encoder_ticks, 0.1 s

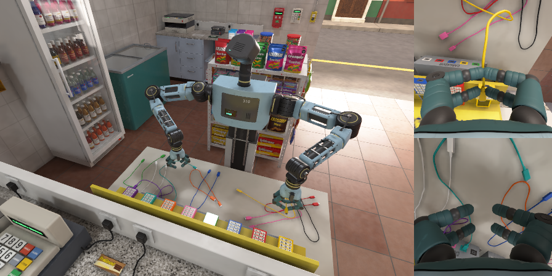R joints 54 81 -87 132 63 -70 -71, 313 -284 95, 1 0 -100, -59 81 0, 25, tips 19 -21 109, 19 21 109, -19 21 109, -19 -21 109. L joints 108 68 -123 111 85 -68 -41, 458 316 186, 11 1 -99, -11 99 0, 0, tips 19 5 106, 19 -4 106, -19 -11 106, -19 11 106. Torso joints 784. Base. Camera 1124 198 1013, -75 -28 -61, -35 94 0
2664,2969,1057,3546,2762,1253,1245,25,19,-21,109,19,21,109,-19,21,109,-19,-21,109,3274,2823,654,3309,3021,1273,1579,0,19,5,106,19,-4,106,-19,-11,106,-19,11,106,784,0,0,2048

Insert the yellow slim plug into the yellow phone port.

2664,2969,1057,3546,2762,1253,1245,25,19,-21,109,19,21,109,-19,21,109,-19,-21,109,3141,2737,660,3120,3051,1375,1432,0,19,-7,93,19,14,86,-19,10,86,-19,-10,86,783,0,0,2048
